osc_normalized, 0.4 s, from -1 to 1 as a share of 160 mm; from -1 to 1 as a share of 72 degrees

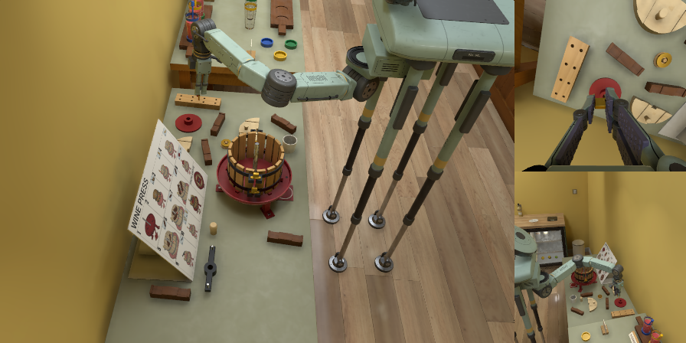R 809 -57 156, 9 3 -100, -37 93 -1, 17. Base. Camera 623 1274 1180, -3 -67 -74, -100 -2 6

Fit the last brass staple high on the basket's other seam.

[-0.402, 0.440, 0.207, 0.002, 0.001, 0.269, 1.00, 0.000, 0.000, 0.000]
